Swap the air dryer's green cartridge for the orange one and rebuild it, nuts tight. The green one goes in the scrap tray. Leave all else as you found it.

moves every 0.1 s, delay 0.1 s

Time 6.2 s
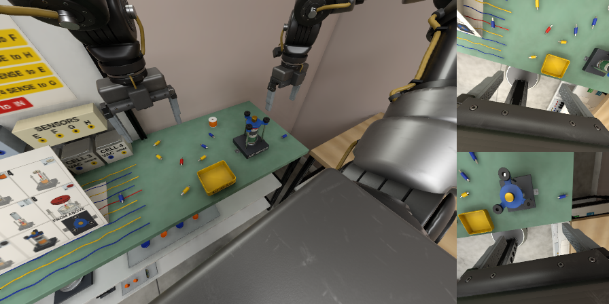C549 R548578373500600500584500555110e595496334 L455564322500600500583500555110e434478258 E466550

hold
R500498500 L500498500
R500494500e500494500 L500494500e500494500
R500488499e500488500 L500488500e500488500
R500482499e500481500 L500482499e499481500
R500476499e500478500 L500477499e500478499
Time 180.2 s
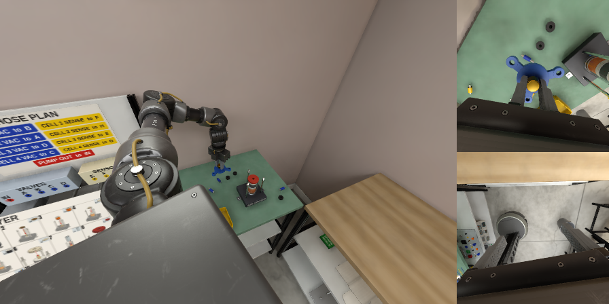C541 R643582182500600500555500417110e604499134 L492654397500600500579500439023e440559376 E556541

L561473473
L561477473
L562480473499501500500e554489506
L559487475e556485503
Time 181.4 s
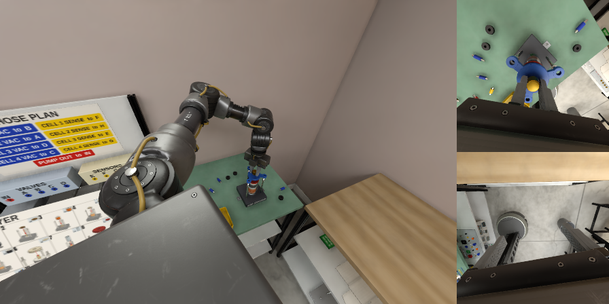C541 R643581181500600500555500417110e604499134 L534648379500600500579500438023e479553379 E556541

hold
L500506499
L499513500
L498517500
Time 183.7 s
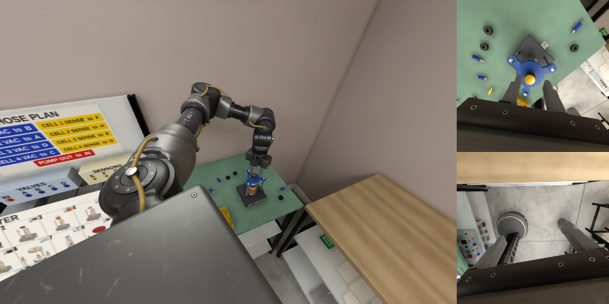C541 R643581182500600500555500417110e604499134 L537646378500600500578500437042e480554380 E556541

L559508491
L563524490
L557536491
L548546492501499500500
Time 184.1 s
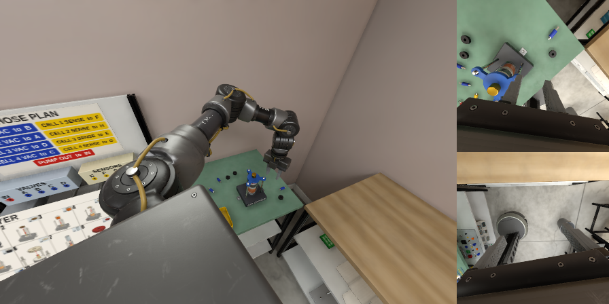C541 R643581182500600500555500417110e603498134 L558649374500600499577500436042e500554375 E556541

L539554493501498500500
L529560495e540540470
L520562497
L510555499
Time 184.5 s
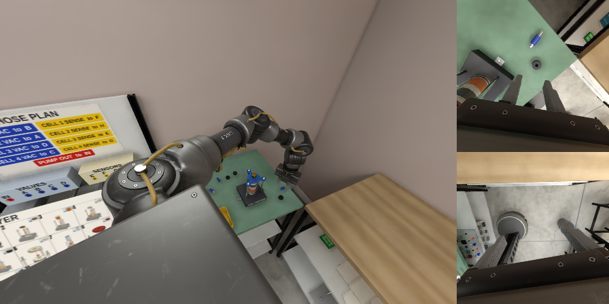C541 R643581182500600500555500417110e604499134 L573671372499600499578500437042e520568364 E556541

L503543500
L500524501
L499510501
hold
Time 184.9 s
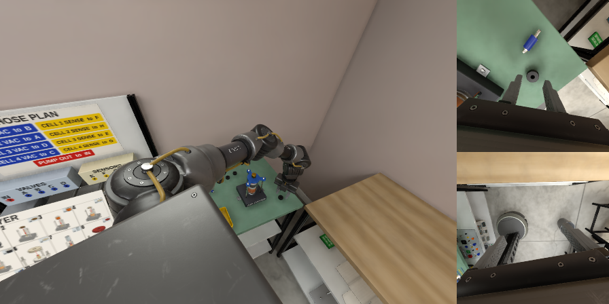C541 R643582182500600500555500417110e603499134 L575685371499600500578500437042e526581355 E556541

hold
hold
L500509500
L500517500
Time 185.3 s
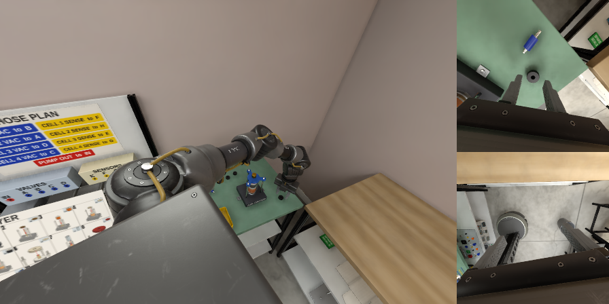C541 R643581182500600500555500417110e604499134 L575685372500600500578500437042e527581356 E556541

L499520499
L499515500
L500508500
hold
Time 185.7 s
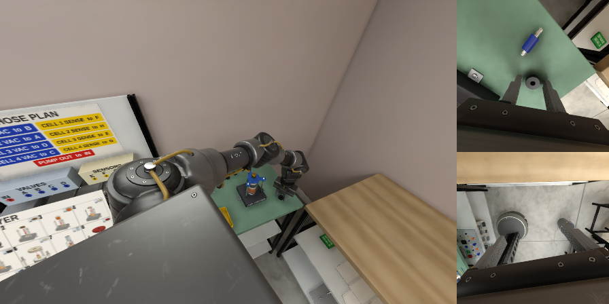C541 R643581182500600500555500417110e604499134 L575692371500600500578500437042e528586352 E556541

L500500500
L500500500500500499460
L500500500500500499460
L499500500500500500460
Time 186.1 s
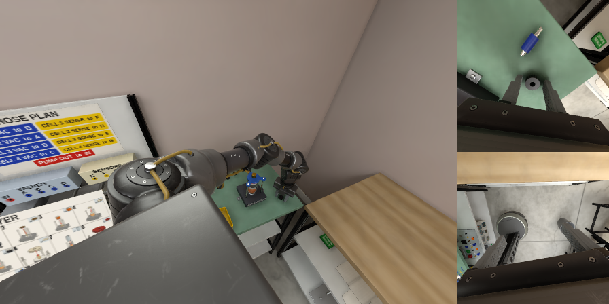C541 R643581182500600500555500417110e604499134 L575692371500600500578500437036e528587351 E556541

L500500500500500500471
hold
hold
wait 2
L499487500
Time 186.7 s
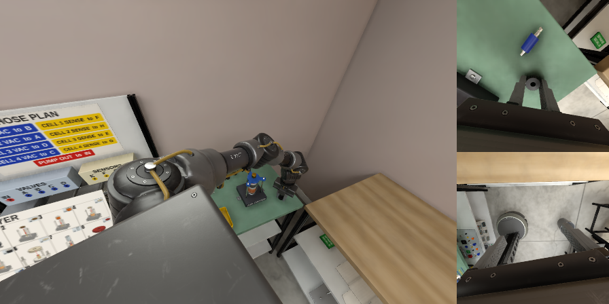C541 R643581182500600500555500417110e604499134 L575692371500600500578500437027e528587352 E556541

L499473501
L497456501e487464525
L492448501499501501500
L486442502
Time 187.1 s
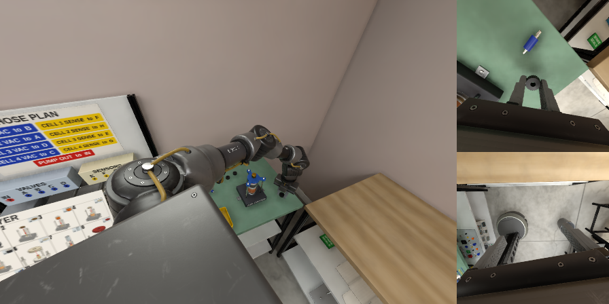C541 R643582182500600500555500417110e604499134 L575684372501600500578500437027e525580357 E556541

L481443503
L475445504500501500500
L468449506e463463525
L460455507e457465523
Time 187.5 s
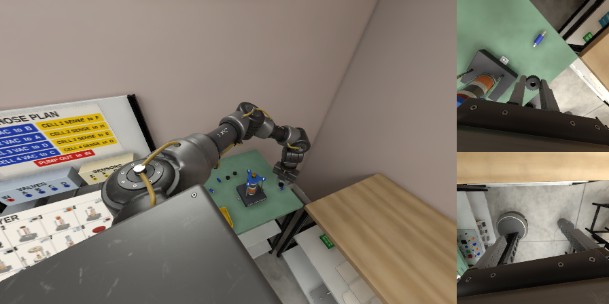C541 R643582182500600500555500417110e604499134 L568662373500600500577500436027e514564368 E556541

L456463508499501501500e455473520
L458476507
L464490506
L476506504
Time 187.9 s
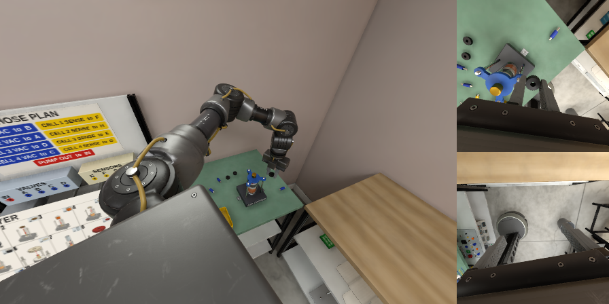C541 R643581182500600500555500417110e604498135 L553647376501600500576500435027e497553376 E556541

L489515502
L497514500
hold
L500501500
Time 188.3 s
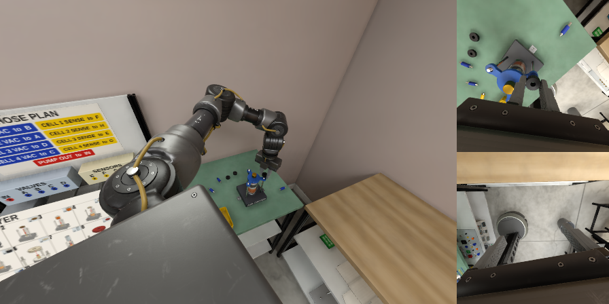C541 R643581182500600500555500417110e604498134 L546650377500600500576500435027e492555377 E556541

hold
hold
hold
L500503500
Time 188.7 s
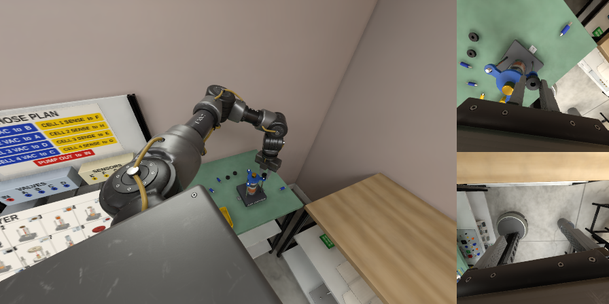C541 R643581182500600500555500417110e604498135 L546650377500600500576500435027e492555378 E556541

L500505500
L500507499
L499506500500504500500
L499505500500524500500
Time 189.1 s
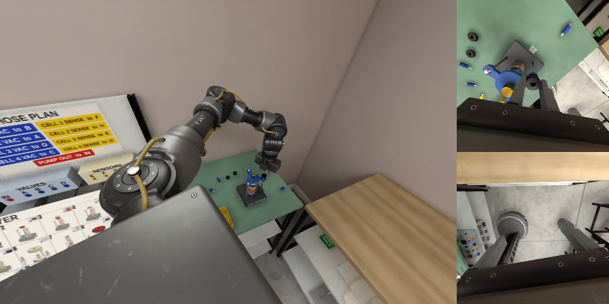C541 R643581182500600500555500417110e603498134 L546652377500600500576500435027e492556377 E556541

L500503499500547500500e505493500
L500503499500562500500
L500503499500565500500
L500503499500566500500e504491499
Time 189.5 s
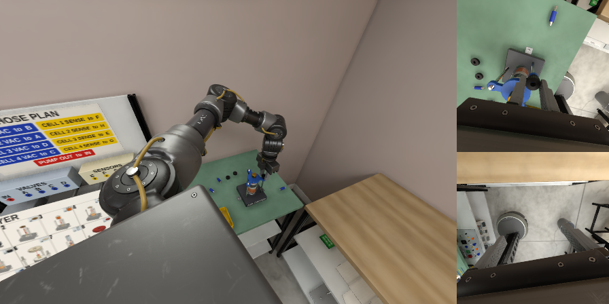C541 R643581182500600500555500417110e604498135 L546653377500600500535500406027e493554377 E556541

L500503499500565500500
L500503499500566500500
L500503498500566500500
L500503498500566500500
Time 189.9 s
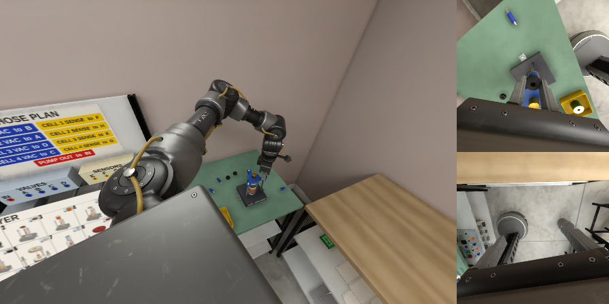C541 R643581182500600500555500417110e604499135 L546653377500600500451500413027e494551377 E556541

L500503498500566500500e500503500
L500503498500566500500
L500502498500566500500e498504501
L500502497500565500500
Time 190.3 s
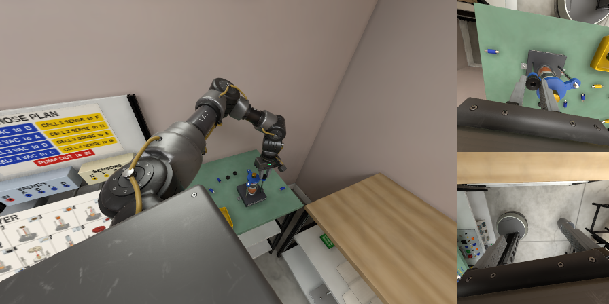C541 R643581182500600500555500417110e604499134 L546653377500600500402500482027e495550376 E556541

L499502497500565500500e498502501
L499501497500566500500
L499501498500566500500e500499500
L499500498500566500500e499503500
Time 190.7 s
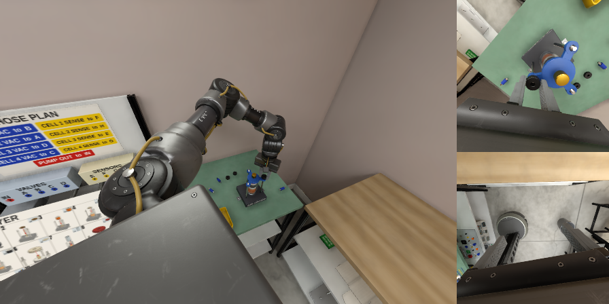C541 R643582182500600500555500417110e604499134 L546653377500600500423500563027e495550376 E556541

L499500498500565501500
L499500498500566501500e499502501
L499499498500566500500
L499499498500566500500e498501501
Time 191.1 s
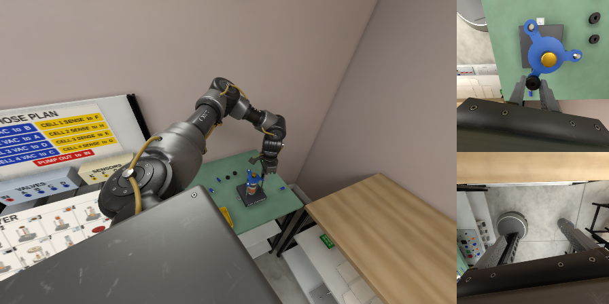C541 R643581182500600500555500417110e603498134 L546653377500600500499500600027e495550376 E556541

L498498499500566500500
L499498499500566500500e500499500
L499497499500562500500
L499497499500541500500
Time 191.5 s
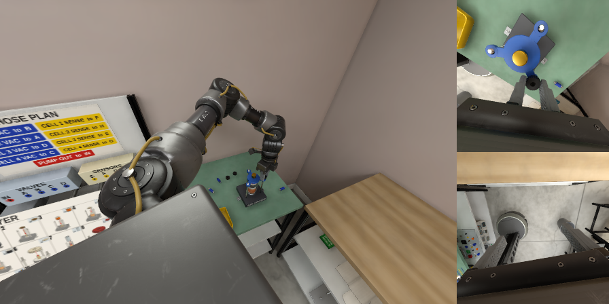C541 R643582182500600500555500417110e603499134 L546653377500600500576500565027e494550376 E556541

L499497499500518500500
hold
hold
L499497500500500500510
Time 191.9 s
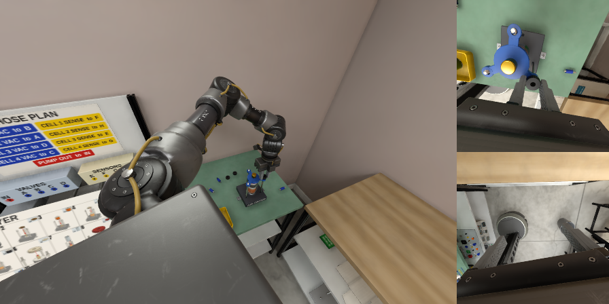C541 R643581181500600500555500417110e603498134 L546653376500600500594500533027e495549376 E556541

L499497500500500500509
hold
hold
L500501500500496500500
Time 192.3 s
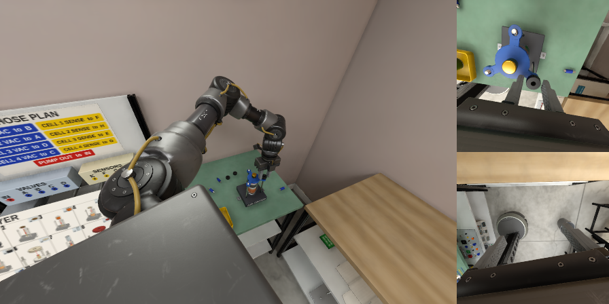C541 R643581182500600500555500417110e604499135 L546652377500600500594500533036e495549377 E556541

L500501500500476500500
L500501500500453500500
L500501500500439500500
L499500500500436500500
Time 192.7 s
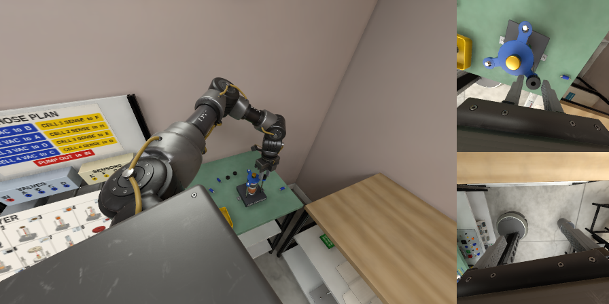C541 R643581182500600500555500417110e603499134 L546652377500600500581500559036e494551377 E556541

L499500499500435501500
L500500500500435500500
L501501500500435500500
L500501500500436500500
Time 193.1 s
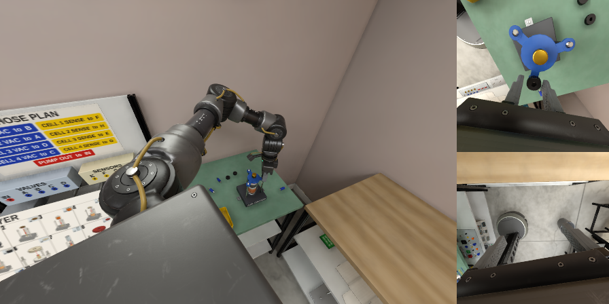C541 R643581182500600500555500417110e604499134 L546653377500600500507500600036e492555377 E556541

L500500500500436501500
L499500500500436500500e499508501
L500500500500436500500
L499501500500436500500
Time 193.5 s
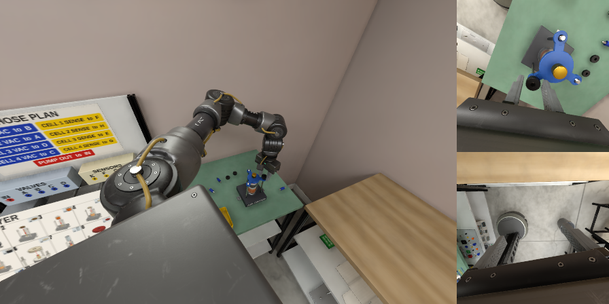C541 R643581182500600500555500417110e604499134 L546653377500600500428500569036e491559377 E556541

L500500500500436500500e498505500
L500500500500435500500e501499500
L500500500500436500500
L500500499500436500500e502499500
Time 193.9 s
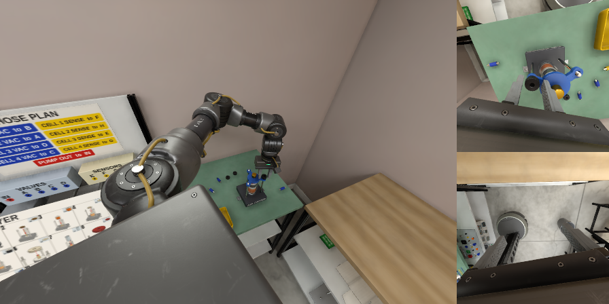C541 R643581182500600500555500417110e604498134 L546653377500600500400500490036e490561378 E556541

L500501499500435501500e501499499
L501500500500435500500
L500501500500435500500e501500500
L499500500500435500500
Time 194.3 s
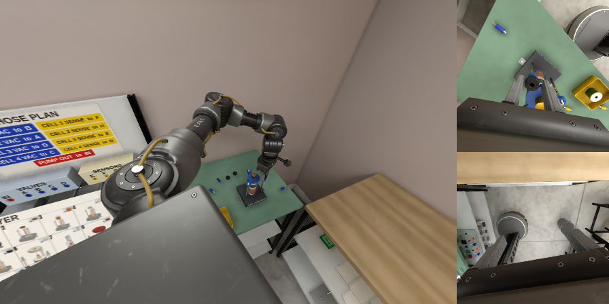C541 R643582182500600500555500417110e604499134 L546653377500600500443500418036e490561378 E556541

L500499500500436500500e500502500
L499500500499436500500e499499500
L500500500500436500500
L500500500500439500464e501501500
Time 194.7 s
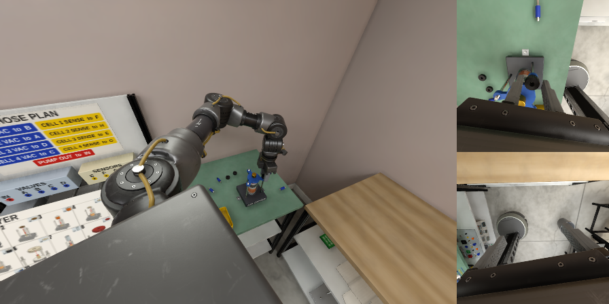C541 R643581182500600500555500417110e604498134 L546653377500600500526500404036e490561378 E556541

L500501499500460500500
L500500500500482500500
hold
L500500500500504500500
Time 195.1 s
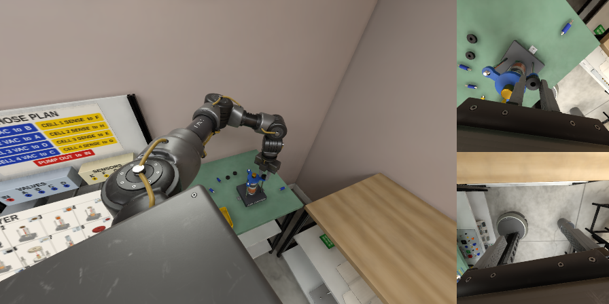C541 R643581182500600500555500417110e604498134 L546653377500600500575500434027e490562377 E556541

L500500500500525500500
L500500500500547500500
L500500499500561500500
L501500499499564500500e502490499
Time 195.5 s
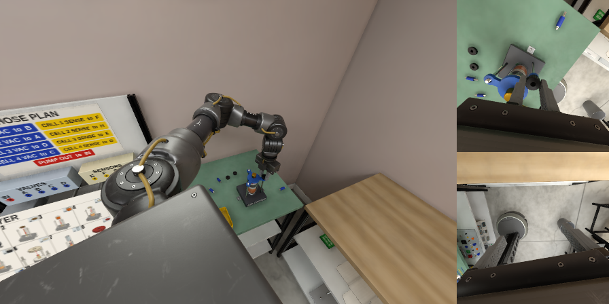C541 R643581182500600500555500417110e604498134 L546653377500600500552500415027e490561378 E556541

L501500499499564500500
L501500499500565500500
L501500498500565500500e504491500
L501500498499565500500
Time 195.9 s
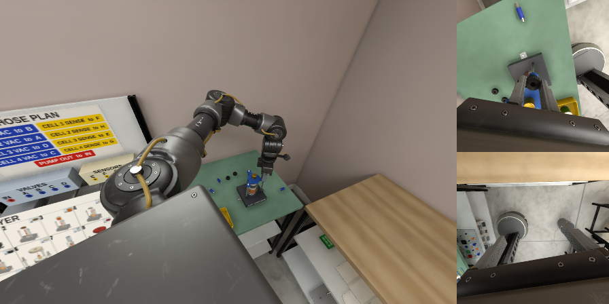C541 R643582182500600500555500417110e604499134 L546654377500600500469500405027e492559377 E556541

L500500498499565500500
L500500498500565500500e504489499
L500500497500565500500
L500500497500564500500
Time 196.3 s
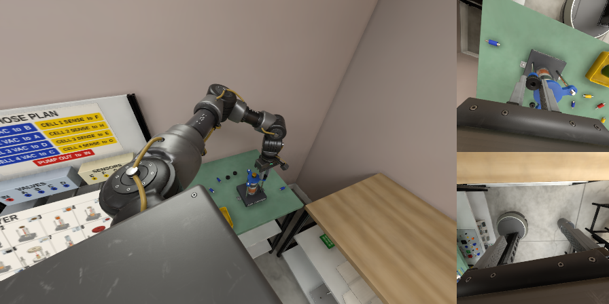C541 R643581181500600500555500417110e604498134 L546653377500600500412500453027e493554377 E556541

L500500497500565500500e506488498
L499500497500565500500e503492499
L499500497500565500500
L499500497500565501500e500504500
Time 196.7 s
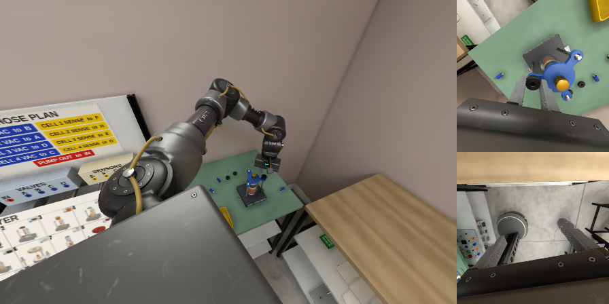C541 R643582182500600500555500417110e604499134 L546654377500600500411500546027e495550376 E556541

L499500497500565501500
L498500498500564500500
L498500498500564501500e499500501
L498500498500564501500
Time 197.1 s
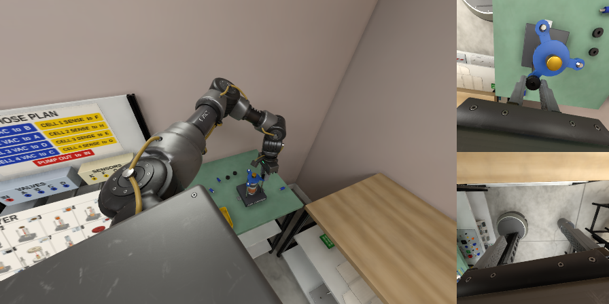C541 R643581181500600500555500417110e604498134 L547653377501600500479500598027e495550376 E556541

L498500498500565501500e500504500
L498500499500566500500
L498500499500565500500e499503500
L498500499500561500510
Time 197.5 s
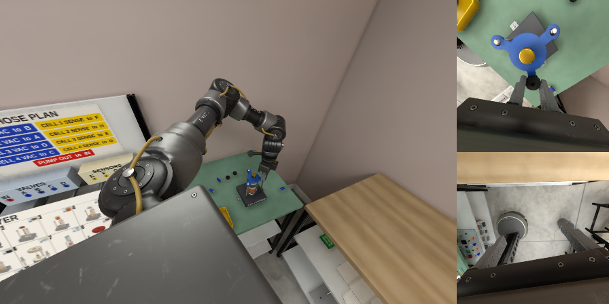C541 R643581182500600500555500417110e603498134 L546653377500600500551500586027e494550376 E556541

L499500500500540500500
L499500500500518500500
hold
hold
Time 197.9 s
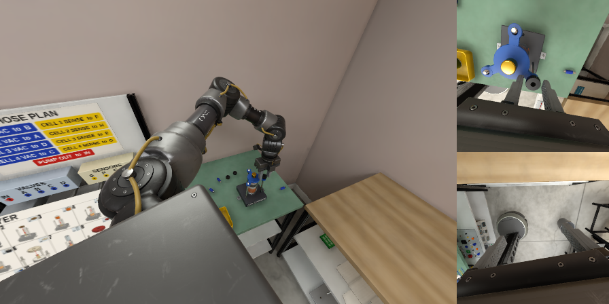C541 R643581182500600500555500417110e603498134 L546653377500600500594500533037e495549376 E556541

hold
L500500500500475501500
L500500500500451501500
L500500500500437500500
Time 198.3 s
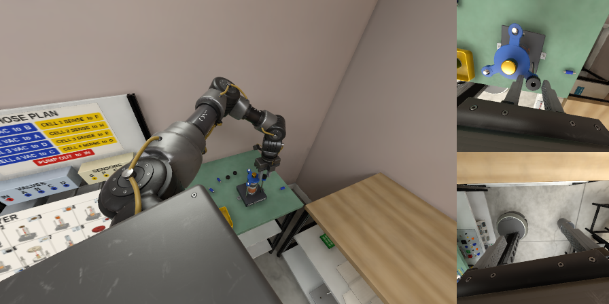C541 R643581182500600500555500417110e603498134 L546653377500600500591500542037e495550376 E556541

L499500500500436500500
L499500500500436500500
L500500500500436500500
L500500500501435500500e498507501
